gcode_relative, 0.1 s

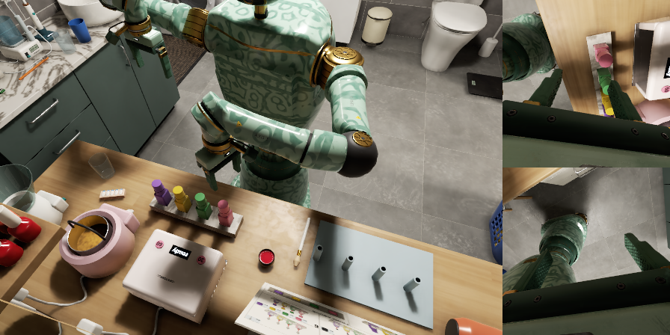R 289 -281 284, 0 0 -100, 0 -100 0, 110. L 466 112 197, 1 1 -100, 98 -21 0, 70. Base. Camera 792 431 805, -50 -36 -79, -54 84 -4

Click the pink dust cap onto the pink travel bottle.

M2
